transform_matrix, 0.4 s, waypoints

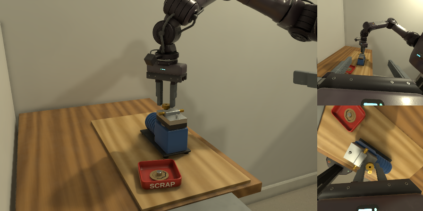R 569 -281 152, -1 0 -100, 60 -80 0, 31. L 512 173 334, -3 -99 -10, -100 2 7, 110. Base. Camera 963 470 434, -42 -85 -33, -90 44 1
right matrix: 0.797 0.604 -0.006 0.569 0.604 -0.797 -0.001 -0.281 -0.005 -0.003 -1.000 0.152; gripper: 0.031
left matrix: 0.070 -0.997 -0.032 0.512 -0.105 0.024 -0.994 0.173 0.992 0.073 -0.103 0.334; gripper: 0.110
base: 0.000 0.000 0.000

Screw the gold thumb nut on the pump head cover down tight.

right matrix: 0.089 0.996 -0.002 0.569 0.996 -0.089 0.000 -0.280 0.000 -0.002 -1.000 0.153; gripper: 0.019
left matrix: 0.070 -0.997 -0.032 0.512 -0.106 0.024 -0.994 0.173 0.992 0.073 -0.104 0.334
